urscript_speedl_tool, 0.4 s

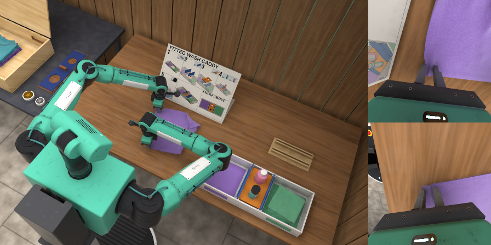R -82 1546 873, 0 100 0, 19 0 98, 20. L -37 1546 1094, -1 100 0, -20 0 -98, 20. Base. Camera 1562, 5 84 55, 100 -6 0

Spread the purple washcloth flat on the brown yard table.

speedl(in_tool([0.001, 0.001, 0.001, 0.01, 0.00, 0.00]), a=5) # right
rq_move(231) # right
speedl(in_tool([-0.001, -0.001, 0.000, -0.01, 0.00, 0.00]), a=5) # left
rq_move(233) # left
set_base([0.000, 0.000, 0.000])
